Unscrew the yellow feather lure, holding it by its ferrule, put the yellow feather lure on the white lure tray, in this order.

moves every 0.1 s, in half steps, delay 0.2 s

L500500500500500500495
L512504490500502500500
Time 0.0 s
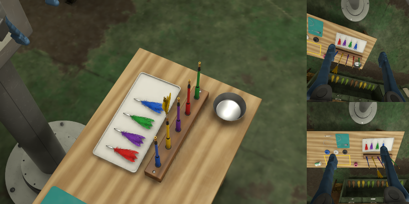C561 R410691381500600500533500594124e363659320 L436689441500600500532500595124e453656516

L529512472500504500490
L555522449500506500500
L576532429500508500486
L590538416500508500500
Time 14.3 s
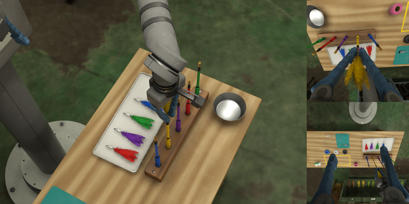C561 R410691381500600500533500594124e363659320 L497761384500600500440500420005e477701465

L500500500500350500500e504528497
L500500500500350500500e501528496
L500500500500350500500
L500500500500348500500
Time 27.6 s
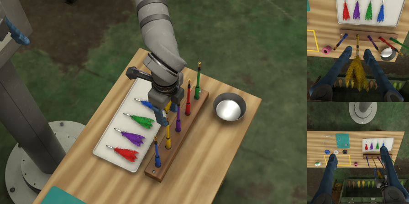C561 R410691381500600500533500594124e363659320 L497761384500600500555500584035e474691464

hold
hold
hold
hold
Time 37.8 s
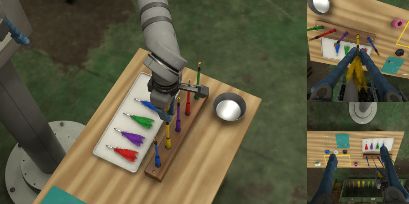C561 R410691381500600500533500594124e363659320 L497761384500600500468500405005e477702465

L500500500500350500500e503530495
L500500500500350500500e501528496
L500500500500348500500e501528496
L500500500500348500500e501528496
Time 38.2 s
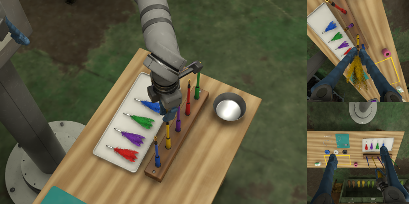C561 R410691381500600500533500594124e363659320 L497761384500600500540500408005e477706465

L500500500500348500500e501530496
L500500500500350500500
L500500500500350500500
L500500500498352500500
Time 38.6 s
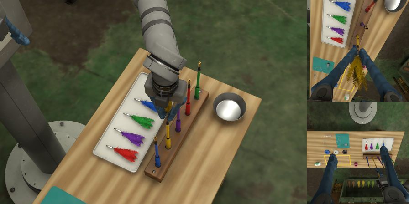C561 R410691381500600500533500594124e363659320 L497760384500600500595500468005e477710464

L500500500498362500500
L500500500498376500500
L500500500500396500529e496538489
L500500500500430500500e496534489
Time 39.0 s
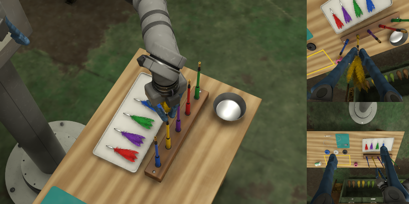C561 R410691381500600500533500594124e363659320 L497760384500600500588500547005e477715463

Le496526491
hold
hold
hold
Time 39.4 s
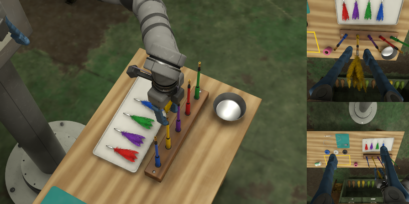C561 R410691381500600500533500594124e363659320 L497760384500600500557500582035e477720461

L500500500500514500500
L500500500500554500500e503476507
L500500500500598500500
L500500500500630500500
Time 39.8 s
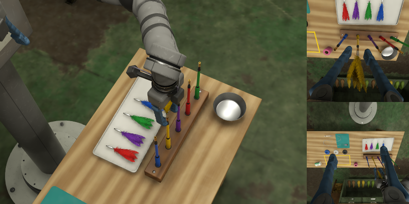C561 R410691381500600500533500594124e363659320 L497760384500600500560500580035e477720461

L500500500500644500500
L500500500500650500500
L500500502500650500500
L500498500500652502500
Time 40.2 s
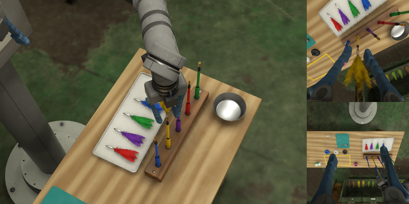C561 R410691381500600500533500594124e363659320 L497761384500600500597500524035e477715463

L500498500500650500500
L500498500500650500500
L500500500500650500500
L500500502500652500500
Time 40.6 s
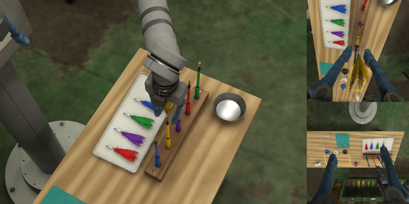C561 R410691381500600500533500594124e363659320 L497760384500600500583500444035e477709464

L500500500500652500500e498480502
L500500500500652500500
L500500500500650500500
L500500500500650500500
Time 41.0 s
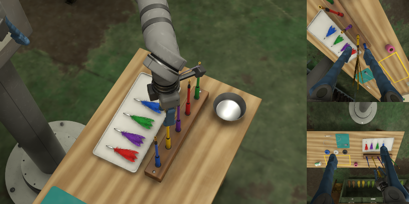C561 R410691381500600500533500594124e363659320 L497760384500600500514500401035e477705465

L500500500500650500500
L500498500500652500500
L500500500500652500500
L500500500500652500500
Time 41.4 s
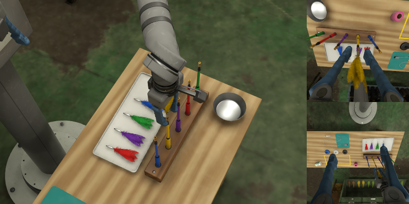C561 R410691381500600500533500594124e363659320 L497760384500600500436500423035e477701465

L500500500500650500500
L500500500500650502500
L500500500500650500500e498488500
L500500500500652500500e498490500
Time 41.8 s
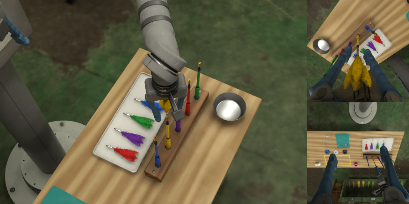C561 R410691381500600500533500594124e363659320 L497761384501600500400501496035e476697465

L500500500500652500500
L500498500500652500500
L500500500500650500500
L500500500500650500500
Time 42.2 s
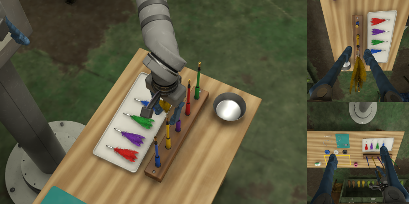C561 R410691381500600500533500594124e363659320 L497760384500600500430500571035e476695465

L500500500501638496500
L502500500501600482500
L502502500496558468500
L502504502490528459500
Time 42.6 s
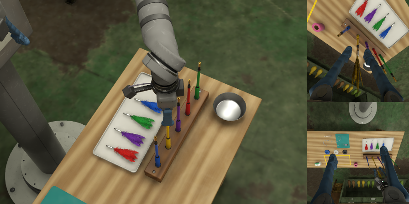C561 R410691381500600500533500594124e363659320 L497760384502600499503500600035e475693465

L504502501487514456500
L502500500486510456500
L502500498486508456500
L502500498485508454500e503496528
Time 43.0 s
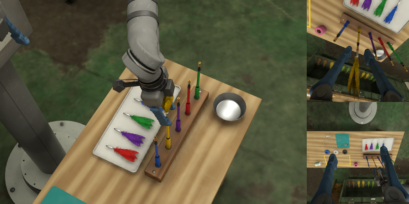C561 R410691381500600500533500594124e363659320 L498761384523597493522502598035e476690471

L500500498487510454500
L500500498487510454500
L500498498487510454500
L500500500485510454500
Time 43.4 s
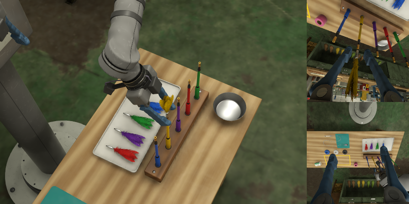C561 R410691381500600500533500594124e363659320 L498761384546587485527503596035e476689476

L500500500485510454500
L500498500485510454500
L497498496485508454500e486476470
L493498493485510454500e452416428
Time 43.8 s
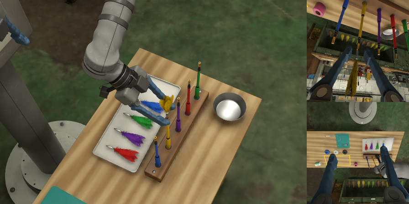C561 R410691381500600500533500594124e363659320 L498761384566571476533502594035e476688477

L495498497488508459500e412370392
L500496502492506471500e415384406
Le444430443
hold
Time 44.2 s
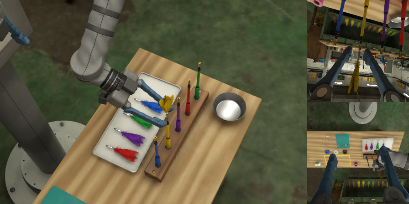C561 R410691381500600500533500594124e363659320 L497761383579551467538501592035e470678468

L503500504500498500465
hold
hold
hold
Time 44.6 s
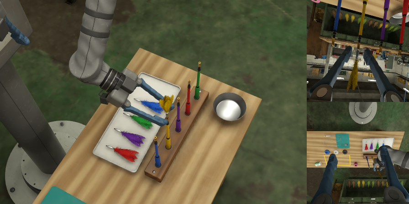C561 R410691381500600500533500594124e363659320 L498761384581548466538500592035e463669461

hold
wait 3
L502498502500484500500
L502496502500468500500
L502496502500456500500
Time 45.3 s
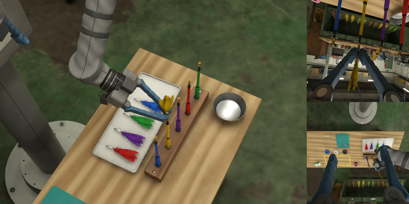C561 R410691381500600500533500594124e363659320 L498761384581548466538500592006e463669461

L502494502500452500500
L502494502500450498500
L502494502500448498500
L502494502498448498500
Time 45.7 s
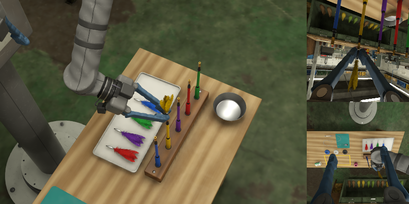C561 R410691380500600500533500594124e363659320 L498761384585548480523500597006e459670451

L502494502498448498500
L502492502498450498500
L500492502500452498500
L500492502500466498500
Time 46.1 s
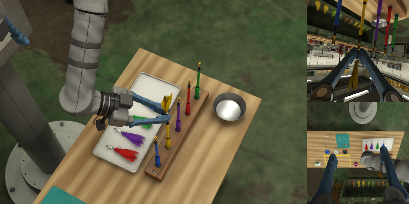C561 R410691381500600500533500594124e363659320 L498761384587548509491499600006e454673439

hold
hold
L500500500500498500500
hold
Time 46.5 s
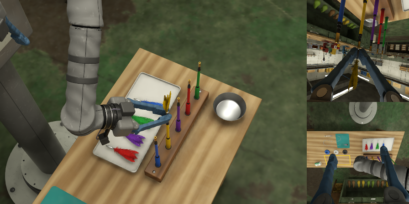C561 R410691381500600500533500594124e363659320 L498760384584548527470500595006e450676432

hold
L500490500
L498480502500500502500
L487476515501506514500
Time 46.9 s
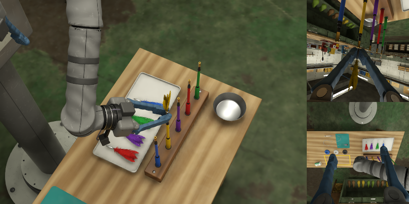C561 R410691381500600500533500594124e363659320 L498759384583548528469500595006e449676432

L471478530501510528500
L461488550501514538500e547458599
L456496569502516544500
L457510585503518546500
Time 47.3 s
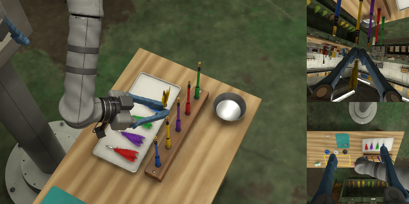C561 R410691380500600500533500594124e363659320 L496756386581552526471498596006e451672436

L459518595503518546500
L462530601503516546500
L466538602503516546500
L468546602503516548500
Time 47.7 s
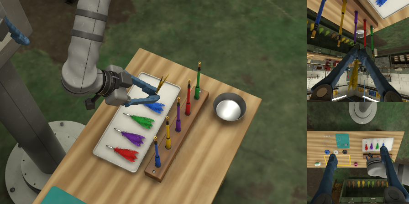C561 R410691381500600500533500594124e363659320 L489757400567572518484491598006e460667456

L470550599503518548500
L472556597503518546500
L475562594503518546500
L476570590503518546500
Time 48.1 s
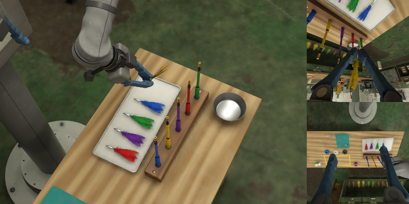C561 R410691381500600500533500594124e363659320 L484764416547587514496487599006e468670478

L478574586503518546500
L478580579503518546500
L480586575505516546500
L484592568505516546500
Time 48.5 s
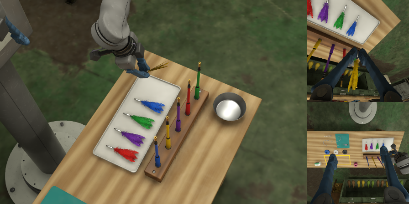C561 R410691381500600500533500594124e363659320 L480776431525596511510486598006e473678497

L485596560502518544500
L487600551502518544500e514590544
L488602543500518545500e516596530
L490600534502518544500
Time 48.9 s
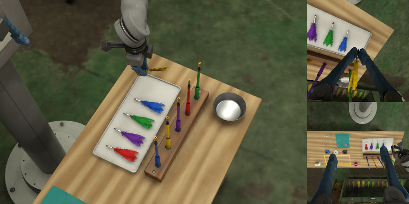C561 R410691381500600500533500594124e363659320 L478788440504599512521487597006e475689509

L491596526502518544500
L491586518502518544500
L494574509502516542500
L495550505500512531500
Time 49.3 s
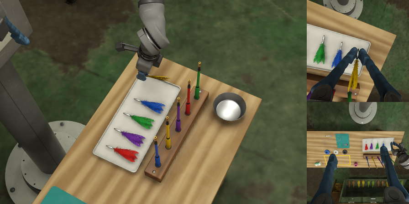C561 R410691381500600500533500594124e363659320 L476806447478596514535494594006e477703511

hold
hold
L500502500
hold
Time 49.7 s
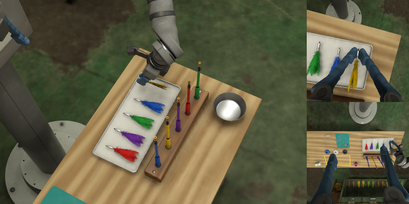C561 R410691381500600500533500594124e363659320 L475814448463592517541500591006e479711506

hold
L500510500511496496500
L500518500521492492500
L500524500530490488500
L500526500530490486500
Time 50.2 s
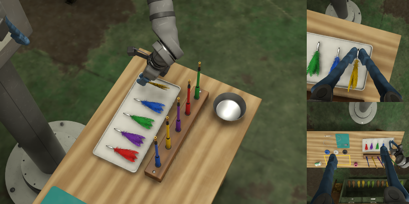C561 R410691381500600500533500594124e363659320 L475815448464591518540498591006e479711505

L500526500522494490500
L500524500513496493500
hold
hold
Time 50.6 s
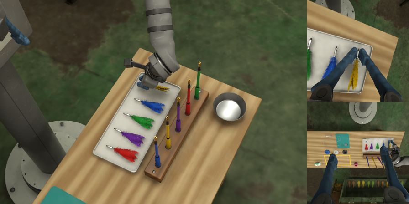C561 R410691381500600500533500594124e363659320 L475818448468590529535483592005e481712495

hold
hold
L500500500500500500510
hold
hold
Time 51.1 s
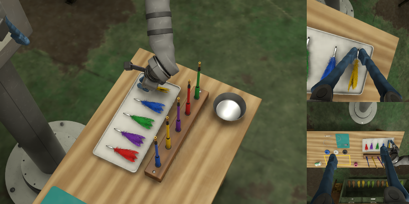C561 R410691381500600500533500594124e363659320 L475820448469590531535480592006e481713494

hold
L500498500
L500482500
L500458500500500500522
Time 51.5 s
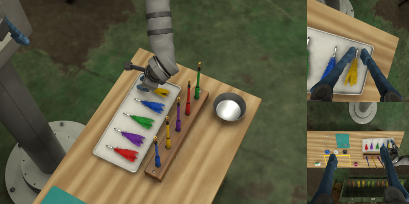C561 R410691381500600500533500594124e363659320 L475820448469590531535480592016e481713494

L500422500
L500392500500500500517
L500374500
L500368500500500502512
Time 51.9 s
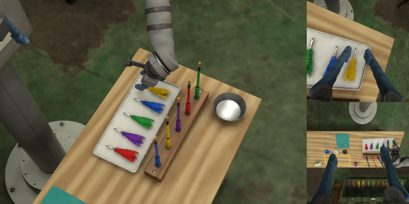C561 R410691381500600500533500594124e363659320 L475813448469590531535480592043e481709495

L500376500
L500392500
L498426500
hold
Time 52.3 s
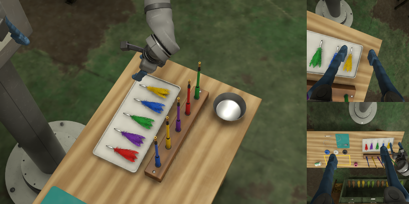C561 R410691381500600500533500594124e363659320 L475792448469590531534481592061e479697500

hold
L500496500
hold
hold
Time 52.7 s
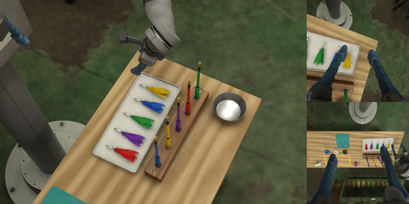C561 R410691381500600500533500594124e363659320 L475785448468590531535480592061e477692501

hold
hold
hold
hold
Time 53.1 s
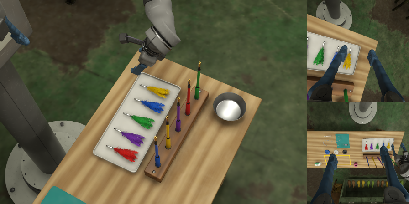C561 R410691381500600500533500594124e363659320 L475785448468589531535480592061e477692501

hold
hold
hold
hold
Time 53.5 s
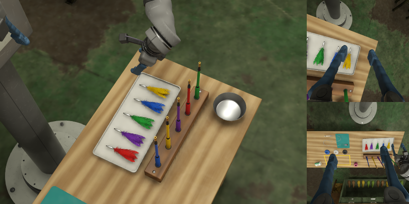C561 R410691381500600500533500594124e363659320 L475785448468589531535480592061e477692501

done
